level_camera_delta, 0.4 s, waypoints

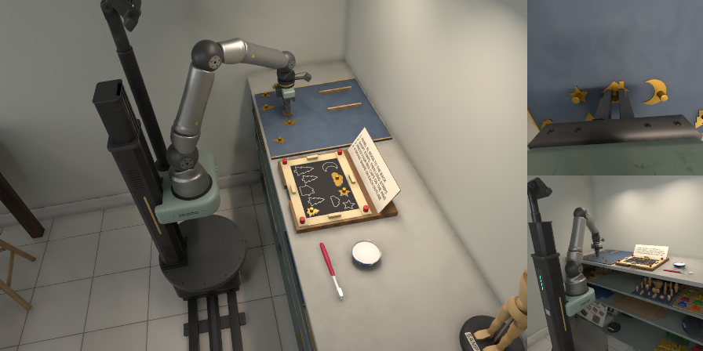R 22 985 1364, 0 100 0, 17 0 -99, 11. Base. Camera 1010, -6 71 70, 100 8 0

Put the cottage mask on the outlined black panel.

R501483494500500500489 B500500500
